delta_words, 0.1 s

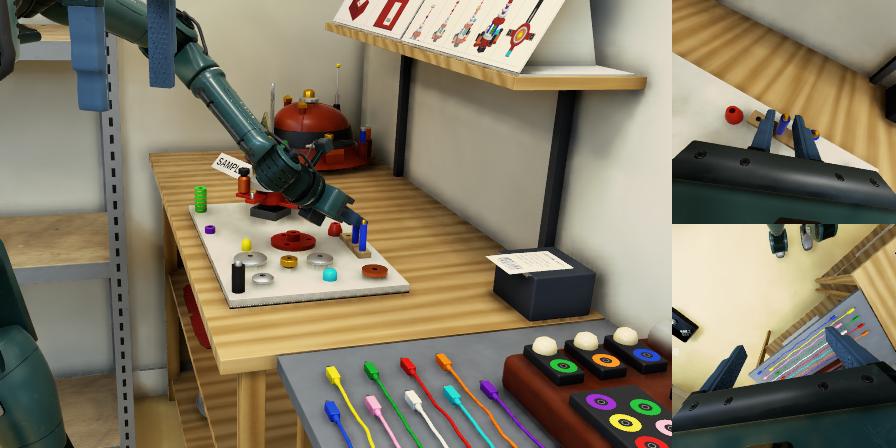R -159 97 614, 0 100 0, 20 0 98, 110. L 53 444 1332, 65 57 50, 61 0 -79, 25. Base. Camera 1273, 1 32 95, 100 -4 0

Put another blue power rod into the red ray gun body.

L up 1 close 18 B500500500
